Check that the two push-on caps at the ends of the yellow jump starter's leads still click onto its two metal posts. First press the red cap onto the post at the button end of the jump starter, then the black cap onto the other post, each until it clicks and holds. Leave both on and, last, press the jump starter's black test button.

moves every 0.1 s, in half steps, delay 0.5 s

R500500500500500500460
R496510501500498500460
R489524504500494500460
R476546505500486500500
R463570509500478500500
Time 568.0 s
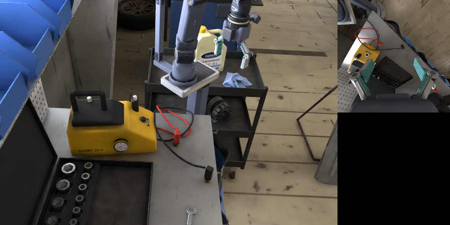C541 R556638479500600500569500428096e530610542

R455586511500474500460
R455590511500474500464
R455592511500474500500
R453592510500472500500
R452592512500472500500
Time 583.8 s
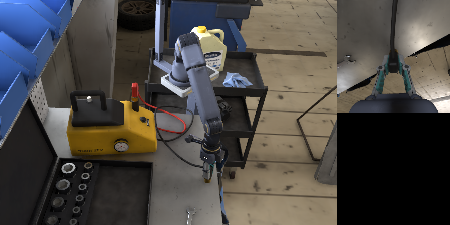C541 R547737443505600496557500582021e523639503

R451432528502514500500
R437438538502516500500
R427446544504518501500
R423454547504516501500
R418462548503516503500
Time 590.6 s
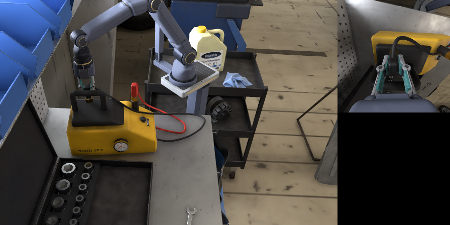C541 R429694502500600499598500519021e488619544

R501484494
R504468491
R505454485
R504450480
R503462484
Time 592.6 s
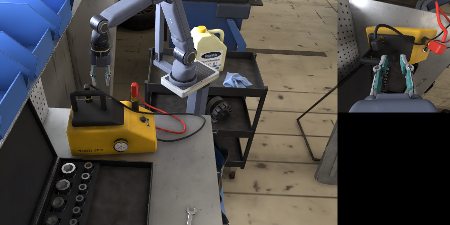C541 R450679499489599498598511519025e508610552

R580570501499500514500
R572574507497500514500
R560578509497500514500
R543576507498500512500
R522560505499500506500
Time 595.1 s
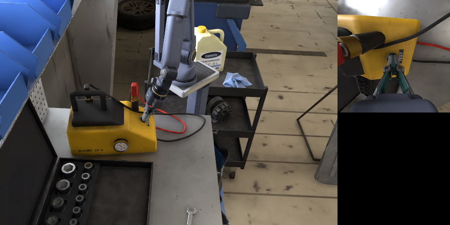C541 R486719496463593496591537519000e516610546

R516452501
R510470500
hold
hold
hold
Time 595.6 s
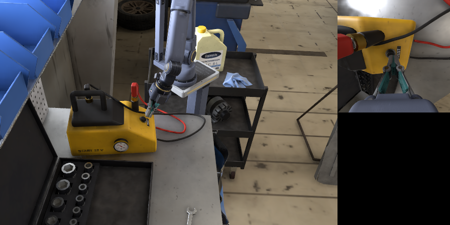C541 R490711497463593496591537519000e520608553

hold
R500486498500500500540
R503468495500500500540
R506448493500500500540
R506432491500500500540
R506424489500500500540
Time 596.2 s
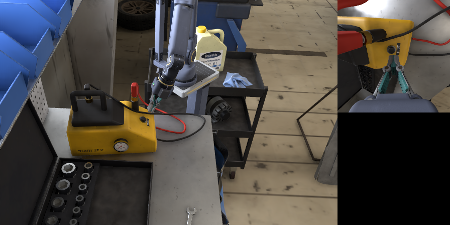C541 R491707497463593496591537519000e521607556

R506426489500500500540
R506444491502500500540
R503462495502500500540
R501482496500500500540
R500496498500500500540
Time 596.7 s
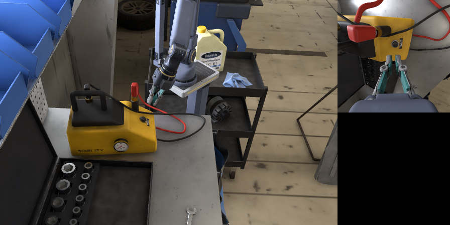C541 R493692494463593495591537519017e525606563

R500500500500500500540
R500500500500500500535
hold
hold
hold
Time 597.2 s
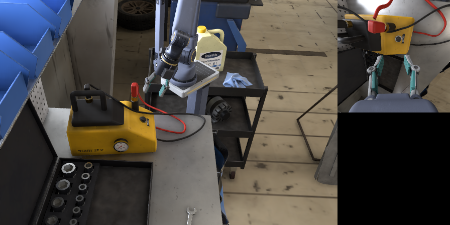C541 R494683493463593496591537519061e526606565

hold
hold
hold
hold
hold
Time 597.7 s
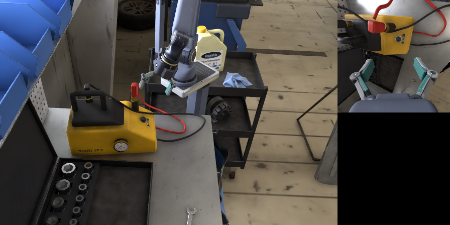C541 R494683493463593496591537519096e526606565

hold
hold
hold
hold
hold
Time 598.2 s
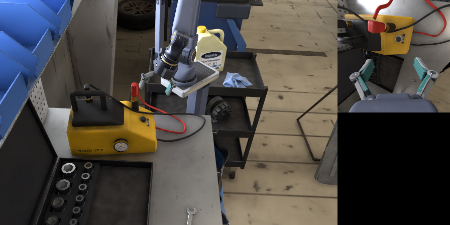C541 R494683493463593496591537519096e526606565

hold
hold
hold
hold
hold
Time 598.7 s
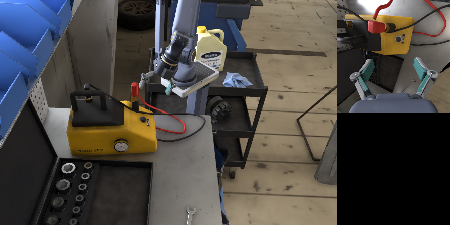C541 R494683493463593496591537519096e526606565

done
